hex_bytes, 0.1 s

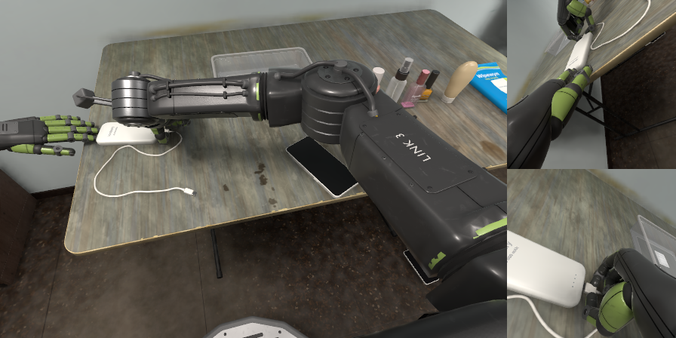R -196 454 454, -7 100 6, 12 -5 99, 1, tips 16 36 106, 18 58 107, 7 45 63, -10 43 56, -22 42 51. L -445 486 408, 17 97 19, -89 24 -39, 29, tips 56 -104 75, 26 -143 97, 2 -152 104, -18 -145 98, -40 -123 85. Camera 1192, 0 79 62, 100 0 0

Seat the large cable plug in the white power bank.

81B80080C7FC7FF830FEF8008008008008008008008008008008008008008008007FD7F0804800800800AF1800800800800800800800800800800800800800800800
